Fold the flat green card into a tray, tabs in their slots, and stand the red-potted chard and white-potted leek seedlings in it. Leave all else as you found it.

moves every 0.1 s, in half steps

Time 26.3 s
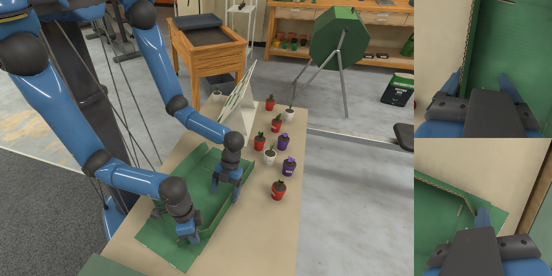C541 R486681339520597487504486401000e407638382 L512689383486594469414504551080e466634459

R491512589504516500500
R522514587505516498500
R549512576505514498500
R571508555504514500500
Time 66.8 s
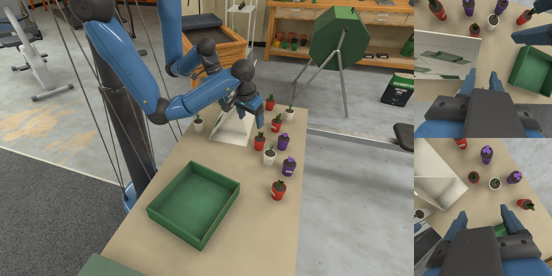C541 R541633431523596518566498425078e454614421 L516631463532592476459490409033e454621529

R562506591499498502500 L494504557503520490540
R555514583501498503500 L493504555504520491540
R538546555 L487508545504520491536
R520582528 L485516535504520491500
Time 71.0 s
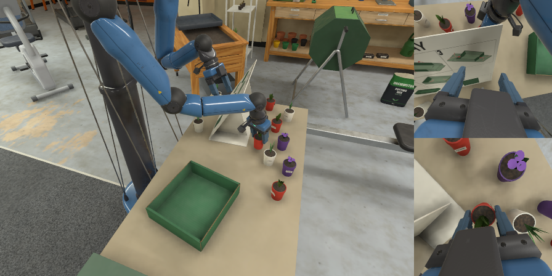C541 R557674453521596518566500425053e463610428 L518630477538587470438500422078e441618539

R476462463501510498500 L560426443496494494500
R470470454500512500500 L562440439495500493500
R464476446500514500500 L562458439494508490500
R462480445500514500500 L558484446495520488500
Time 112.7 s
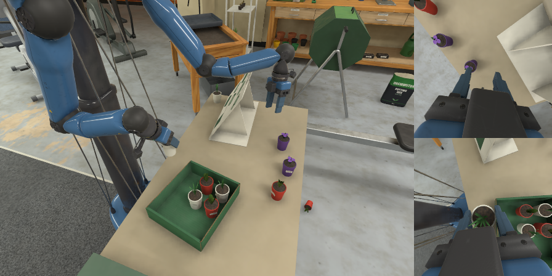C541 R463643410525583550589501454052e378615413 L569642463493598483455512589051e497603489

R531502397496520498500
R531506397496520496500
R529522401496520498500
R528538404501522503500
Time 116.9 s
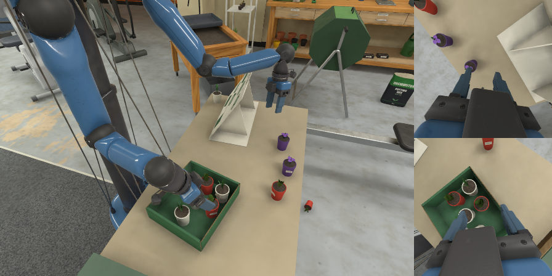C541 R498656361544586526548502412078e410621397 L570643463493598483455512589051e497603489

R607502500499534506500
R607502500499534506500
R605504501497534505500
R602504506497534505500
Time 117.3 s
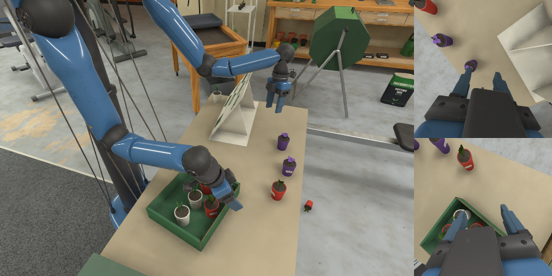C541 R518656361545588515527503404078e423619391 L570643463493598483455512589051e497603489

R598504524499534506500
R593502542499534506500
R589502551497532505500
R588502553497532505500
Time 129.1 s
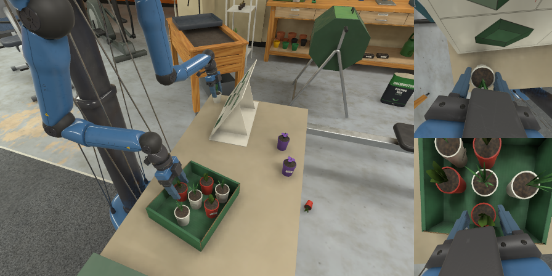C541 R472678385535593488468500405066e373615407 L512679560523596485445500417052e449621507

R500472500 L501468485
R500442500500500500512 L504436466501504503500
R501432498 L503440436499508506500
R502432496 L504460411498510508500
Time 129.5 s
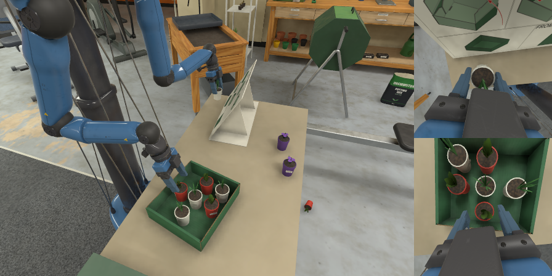C541 R472666385535593488468500405066e373614407 L513668550519597484442498419052e447621503

R504432496499500497500 L505470400500510509500
R505434494 L503472399500510509500
R511436487499502497500 L502472398498512508500
R516436481498502495500 L502474398498512508500
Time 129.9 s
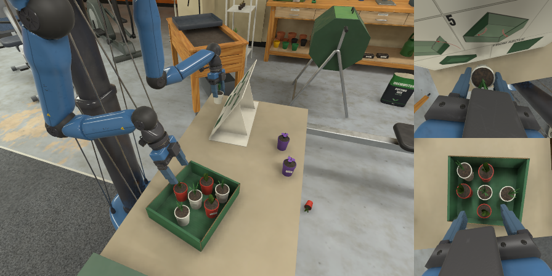C541 R474651382537592487467500405078e375615407 L513662528511598484435495424052e440621498

R520442479498502495500 L497478398498510508500
R523448476498504495500 L491480397497510505500
R527458469498504495500 L486484394496510503500
R530470461498502495500 L481488394497510501500
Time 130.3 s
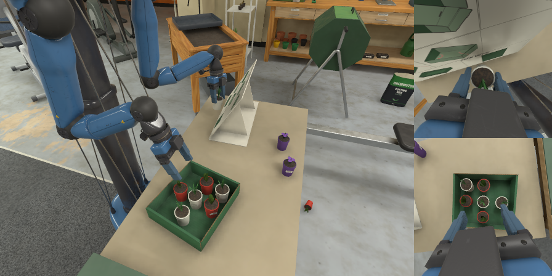C541 R478641377540590485465500406078e383618407 L511657508507598483431492428052e433620498

R539486453498502495500 L477490397498510499500
R540498451497502496500 L475492398497510496500
R527504469499502497500 L473496397497510496500
L470498398497510496500
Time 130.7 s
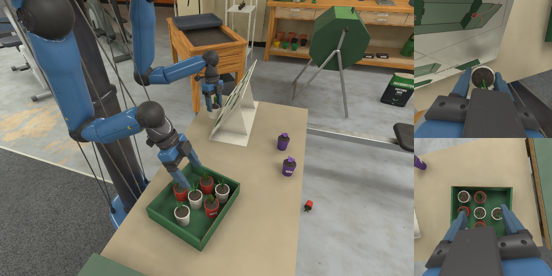C541 R486639368543589484464501407078e393620406 L505655483507598482425493434052e425619503

L469498397496510496500
L469500397496510496500
L469502397497508496500
L470504398497508496500
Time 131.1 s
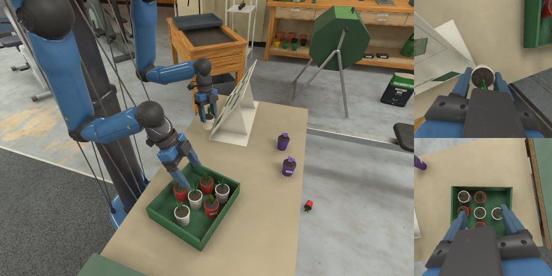C541 R485639368543589484464501407078e393620406 L498655461509598481421496439052e425618511

L471506396497510496500
L474508395497510496500
L474510395497510496500
L474510395496508496500
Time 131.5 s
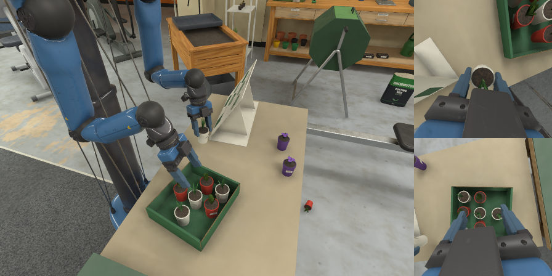C541 R486639368543589484464500407078e393620406 L493656441511597479417497445052e435620512

L472510395497508496500
L474510395497510496500
L474512395496510498500
L474512395496508498500
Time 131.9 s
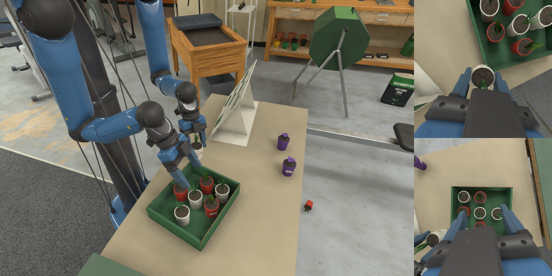C541 R486639368543589484464500407078e393620406 L486658416512597477413499451052e444621502

L475512394497508496500
L477512402499508497500
L486508439498506499500
L495504479
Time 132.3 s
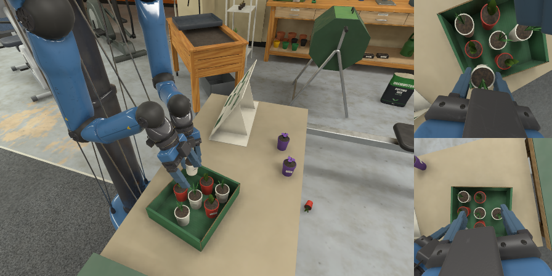C541 R486639368543589484464501407078e393620406 L482660400512596476411500455052e449620488

hold
hold
hold
hold
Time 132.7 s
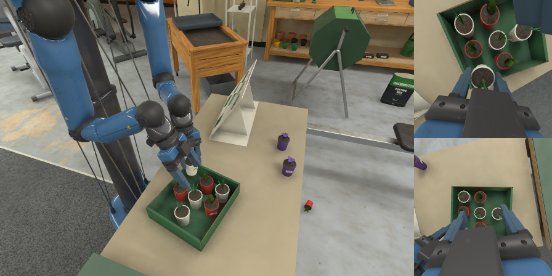C541 R486639368543589484464500407078e393620406 L482660400512596475411500455052e449620489

L501544498
L501582498
L500584500
L499566502
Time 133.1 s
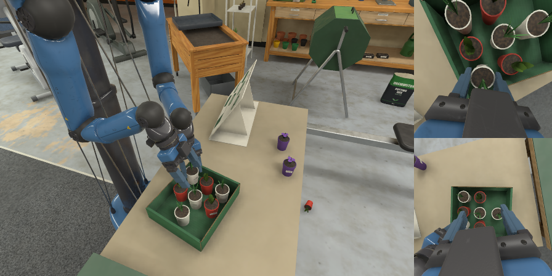C541 R486639368543589484464501407078e393620406 L482673400512596476411500455052e449620489

L499544502
L499524502500500500514
L500512500
hold
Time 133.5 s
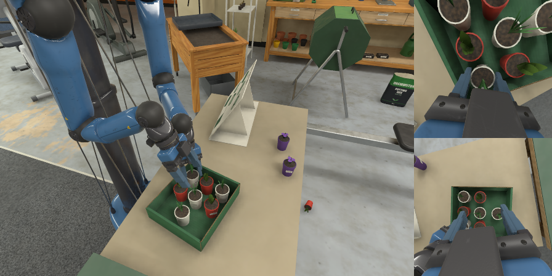C541 R486639368543589484464501407078e393620406 L482679400512596475411500455052e448620490

hold
hold
hold
hold
hold
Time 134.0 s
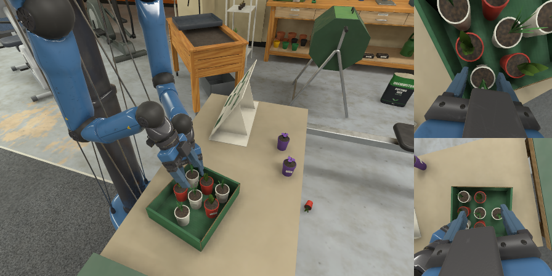C541 R486639368543589484464501407078e393620406 L482679400512596475411500455066e449620490

R480500477499508502500 L500456500
R462500454503514504500 L500408500
R453502446503516504500 L500390500
R455504446503518504500 L502400505500498500500
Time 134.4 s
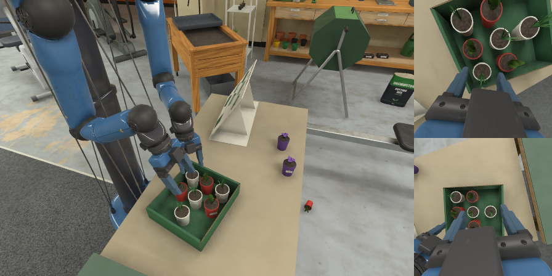C541 R479638360540590482456501410078e393620408 L482663400512596475411500455066e449620489

R455504446503518504500 L509436536502484501500
R455502446503518504500 L520474568501470503500
R457500447503518504500 L524490586501462503500
R457500447502518505500 L525492589501462503500
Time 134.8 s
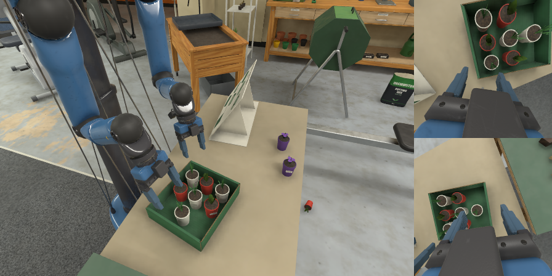C541 R469639348535591479444502417078e395620410 L486653412515596478421499439066e447621496

R455502446502516505500 L524494586501462503500
R453502446504516504500 L523494583502462501500
R455502446504518504500 L523494583502462501500
R455502446502518505500 L522494585501462503500
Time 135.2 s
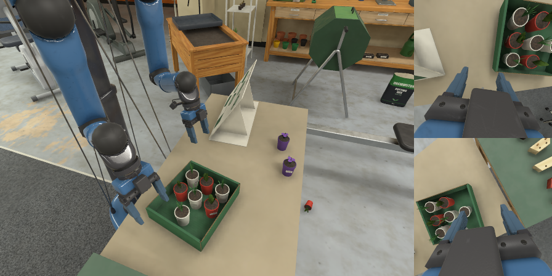C541 R459638337530593478434503425078e401620408 L491651431519597483441498419066e441621506

R455502446502518505500 L522494585501462503500
R455502446503518504500 L524494586502462501500
R454502448503516504500 L524494586502462501500
R455502446502516505500 L522494585501462503500
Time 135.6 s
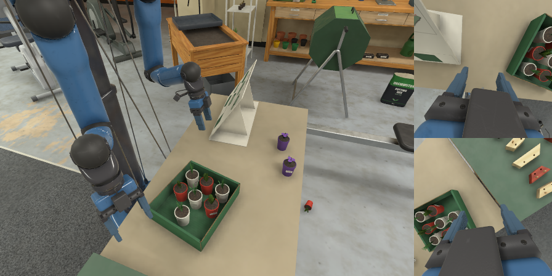C541 R449638325524594476425503434078e405621403 L496649450521597489467497406066e434620513

R455502446502518505500 L521494584501464503500
R455502446503518504500 L522494585502464501500
R455500446503518504500 L522494585502462501500
R454500448504518506500 L522492585502462501500
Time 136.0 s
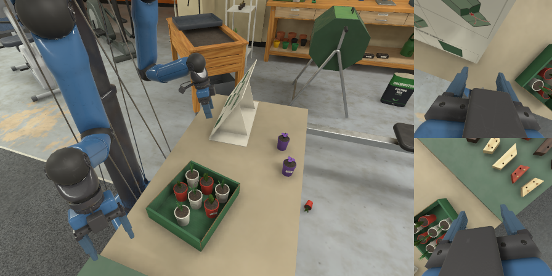C541 R439638313518595476417502445078e408621395 L501647469522598495495496400066e426618514

R456502449504516506500 L522492585501462503500
R457502447503516504500 L522494585501462503500
R455502446503518504500 L522494585502462501500
R454502448503518504500 L524494586502462501500
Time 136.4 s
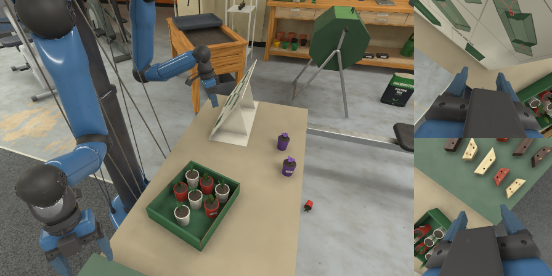C541 R430638303513596476411501454078e409620385 L505646485520598501521496402066e422618507

R454502448502516505500 L523494588502462501500
R456500449502516505500 L522494587502462501500
R457500447503518504500 L519494588502464501500
R455500446503518504500 L521494589502464501500
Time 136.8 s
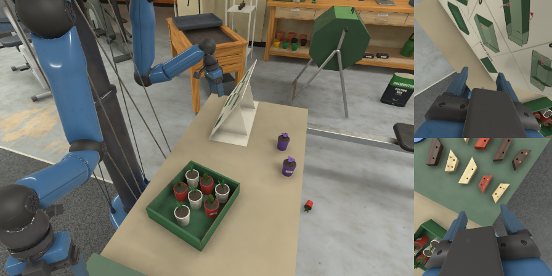C541 R419638290506597478405499468078e409617374 L510643506518598507551497414066e426619500

R454500448503516504500 L519496588500462500500
R459502453503516504500 L516496589499462497500
R474502471501510503500 L515496590499462497500
L513496591499462497500
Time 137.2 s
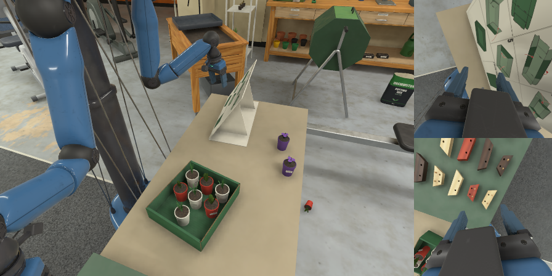C541 R411638280502598479402497478078e407614365 L513642526516598510573495432066e435620498

R500500500499500502500 L512498593500462496500
L512498593500464496500
L512496593498464495500
L510494592498462495500
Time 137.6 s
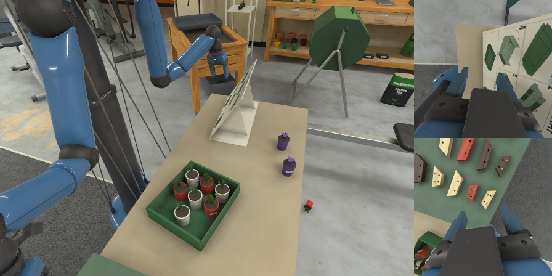C541 R411638280501598479402496478078e408614365 L515641546516598513589491455066e445621501

L508494591497462496500
L508496591497464496500
L507496593497464496500
L507494593497462496500
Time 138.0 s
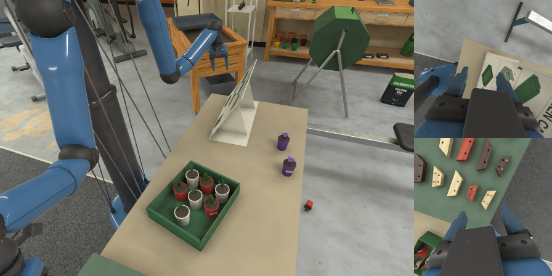C541 R411638280501598479402496478078e408614365 L517639566515598515598488483066e455620510

L506494592497462496500
L506494590496464496500
L506494590496464496500
L505494583497466496500
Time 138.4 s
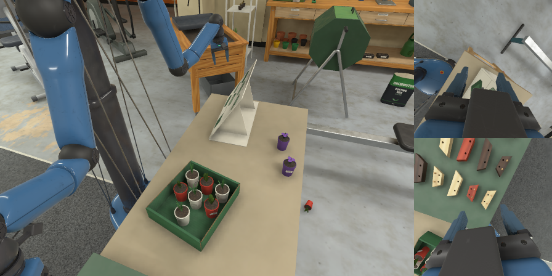C541 R411638280501598479403496478078e408614365 L518638586514598515598485511066e463616523

L502498550499478497500
L501500516
hold
hold
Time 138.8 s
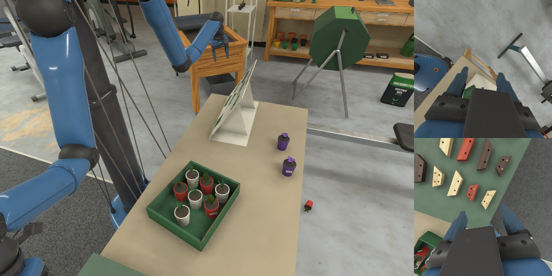C541 R411638280501598479403496478078e408614365 L519637593513598516596484521066e466615527

hold
hold
hold
R501502503
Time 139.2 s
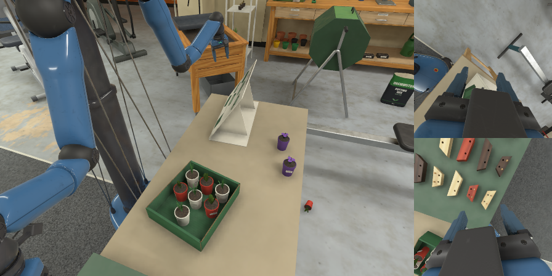C541 R411638280501598479402496478078e408614365 L519637592513598516596484521066e466615527

hold
R500502500
hold
hold
hold
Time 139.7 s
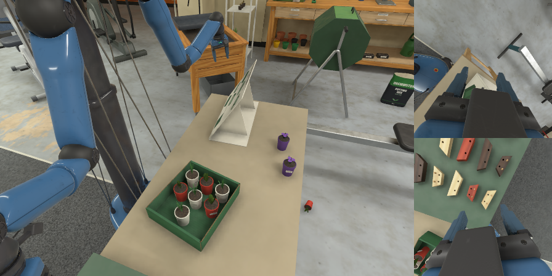C541 R411638280501598479403496478078e408614366 L519637592513598516596484521066e466615527

B499503500
B497507500
B495512500
B494516500
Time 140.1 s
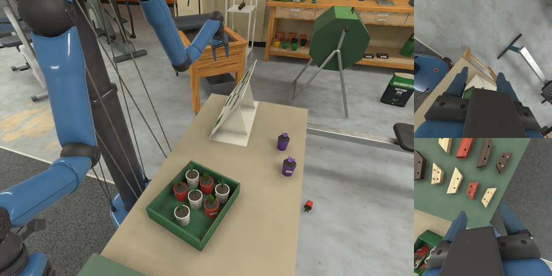C541 R411638284501598479403496478078e407614369 L519637596513598516596484521066e465615530

B494520500
B493524500
B491527500
B489530500
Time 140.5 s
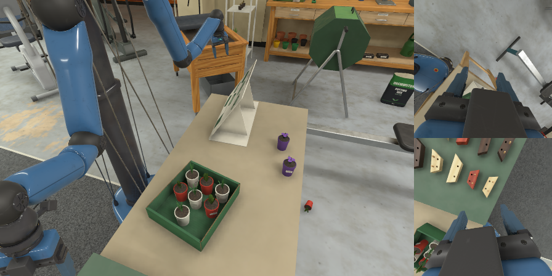C541 R412638296501598479403496478078e408614379 L520637608513598516596484521066e466615540

B489533500
B488536499
B487539500
B486542500
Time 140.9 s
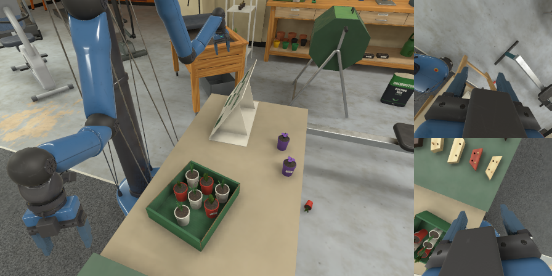C541 R414637315500598479403496478078e408614395 L522639627512598515597484521066e465615556

B485543500
B484545500
B483547501
B484550501
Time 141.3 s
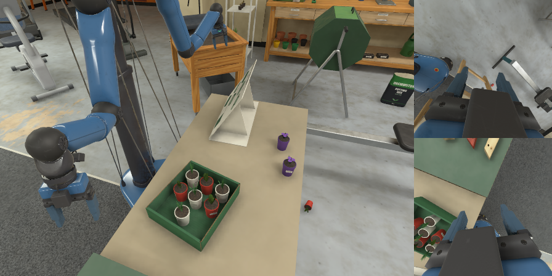C541 R413638335501598479402496478078e408613415 L521637647513598516596484521066e465616577

B484551500
B484551500
B482551500
B481550501
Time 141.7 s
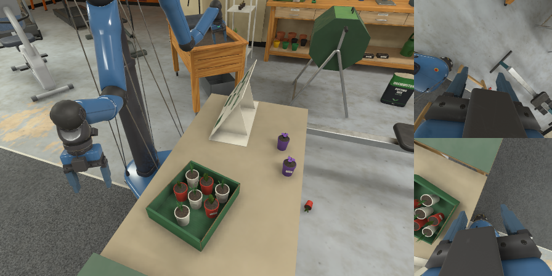C541 R413637357502598479402497478078e410613439 L520637669514598515596483521066e468615601

B482549501
B484549500
B485549500
B486549500
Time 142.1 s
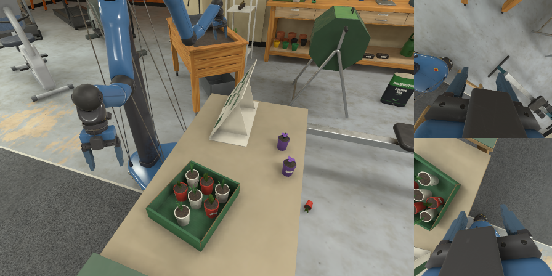C541 R416638382501598479403496478078e412613461 L524638694513598516596484521066e469615624

B485547500
B484545500
B484542500
B486539500
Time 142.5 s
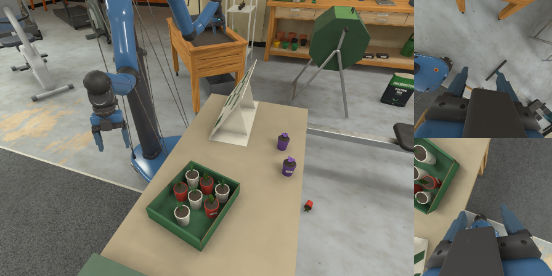C541 R415638403501598479403497478078e412613483 L522637715513598516596483521066e470615646

B488535499
B489534500
B490532501
B490529501
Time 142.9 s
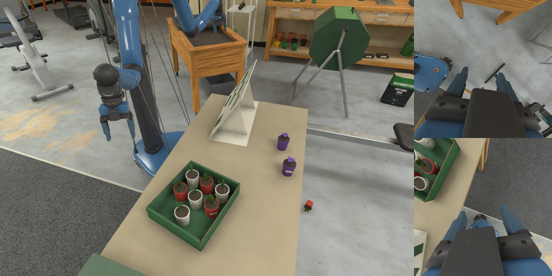C541 R417638418501598479403496478078e413614501 L524638730513598516596484521066e471614663

L496500503 B491525500
B493521500
B495516500
B496512500
